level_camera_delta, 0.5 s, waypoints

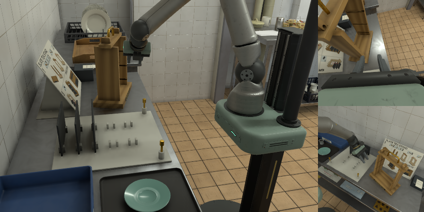R -100 390 1231, -16 73 66, 98 8 16, 38. Base. Camera 650, 1 45 89, 100 -2 0

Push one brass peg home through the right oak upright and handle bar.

R552650439508493492500 B500500500
